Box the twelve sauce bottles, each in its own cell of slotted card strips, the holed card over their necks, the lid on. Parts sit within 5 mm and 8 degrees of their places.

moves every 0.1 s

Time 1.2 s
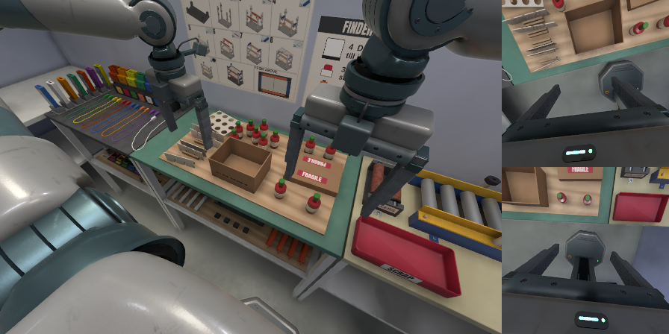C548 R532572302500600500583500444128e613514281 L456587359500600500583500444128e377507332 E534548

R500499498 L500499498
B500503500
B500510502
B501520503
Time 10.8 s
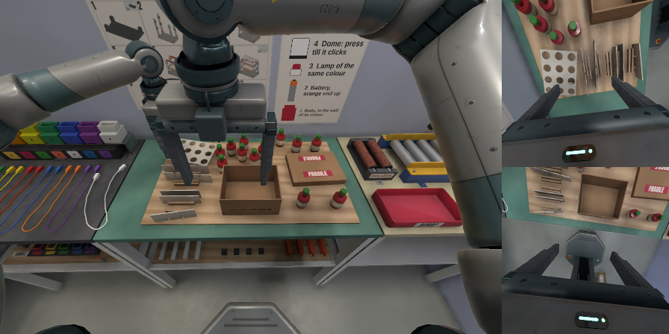C548 R487572309500600500600500500128e566514336 L434611380500600500498500400128e373550321 E500548

hold
hold
R506501503500500500460 L501506499500500500460
R513504508500500500460 L501515499500500500460
R526509517500500500460 L501533499500500500460
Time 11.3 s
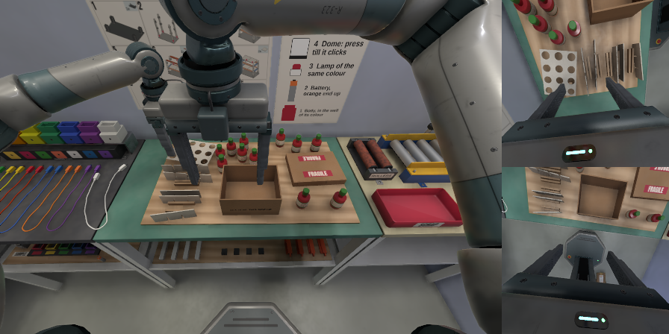C548 R489572310500600500600500500094e568515336 L434612380500600500498500400088e373550321 E500548

R539514526500500500460 L502547499500500500460
R549517533500500500460 L502554498500500500460e500526499
R556520537500500500482 L502552499501500500463
R558520539e565530491 L501540499
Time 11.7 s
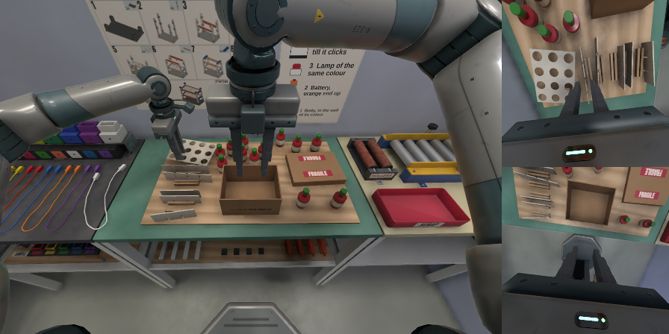C548 R502577319500600499600500500037e584522336 L434628380500600500499500400012e373558321 E500548

R560521540e564529487 L500529498
R560521540 L500516498
R560522540 L500507498500500500500
R560522541 L501502499
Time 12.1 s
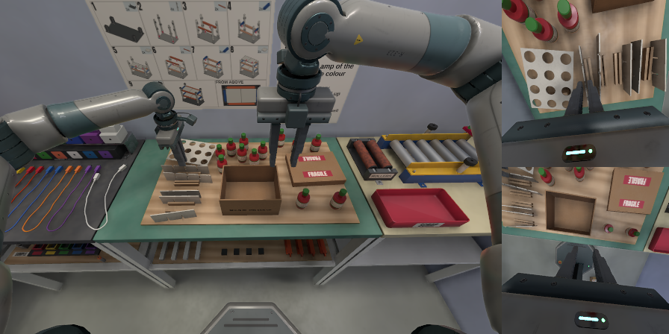C548 R520585332500600499600500500037e604532332 L434636380500600500499500400012e373561320 E500548

R560521541
R560521541501500500500
R560521541e544521474
R560521541
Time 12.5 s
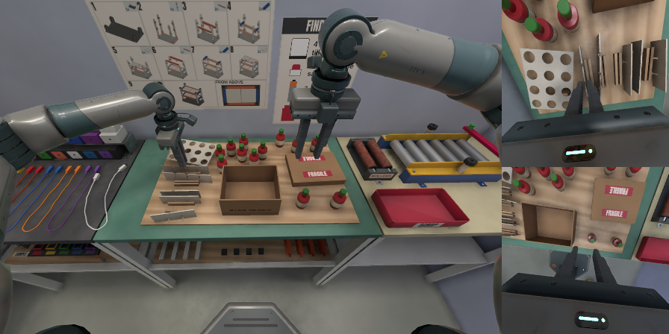C548 R539592345499600499600501500037e619541324 L434636380500600500499500400012e373562320 E500548

R559521541
R559521540
R558521540501499499500
R553519536
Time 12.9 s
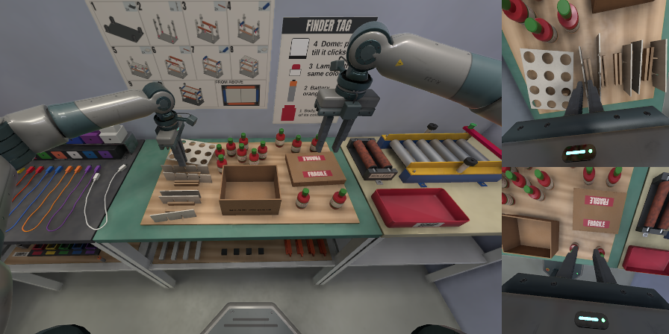C548 R557598359499600499600501500037e630546316 L434636380500600500499500400012e373562320 E500548

R545516531
R533511523
R523507516
R513504508
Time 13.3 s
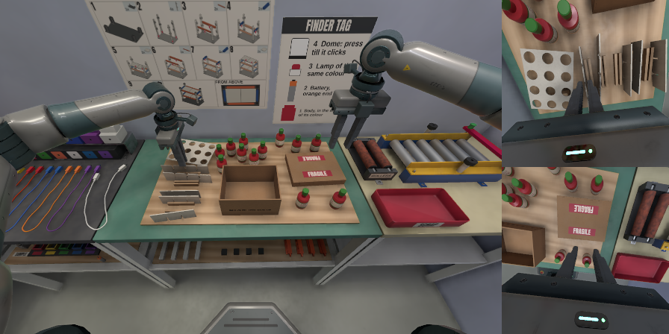C548 R570603367500600499600500501037e633549313 L434636380500600500499500400012e373562320 E500548

R506501503
hold
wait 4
R499498499
L499499499
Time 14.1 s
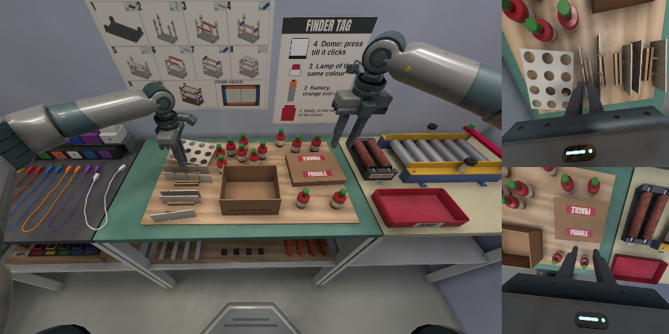C548 R571604368500600500600500501037e634549312 L434636380500600500499500400012e373562320 E500548

R499498498
hold
hold
hold
L500504500
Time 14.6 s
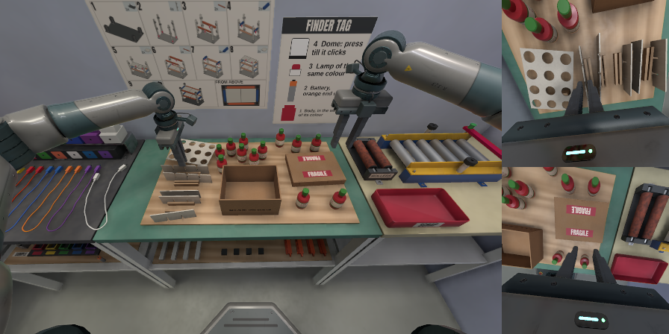C548 R571603368500600500600500501037e634549312 L434636380500600500499500400012e373562320 E500548

L500509500
L500515500
L499519499
L499518499
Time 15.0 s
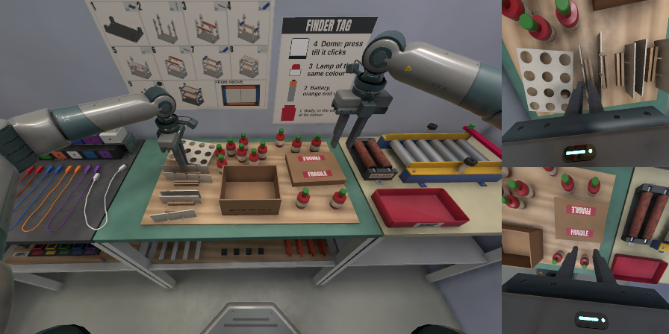C548 R571603368500600500600500501037e634549312 L434640380500600500498500400012e373564321 E500548

L499514499
L500509499
hold
hold
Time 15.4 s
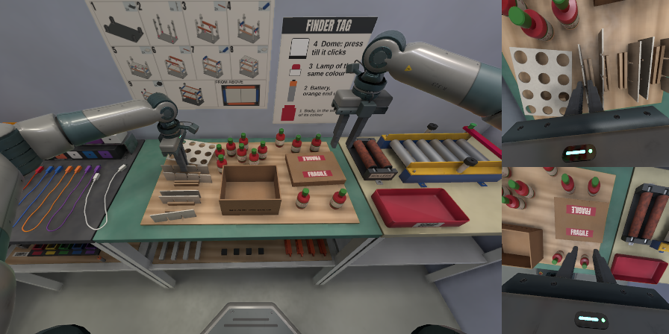C548 R571603368500600500600500501037e634549312 L434644380500600500498500400012e373566320 E500548

hold
hold
L500499499500500500488
hold
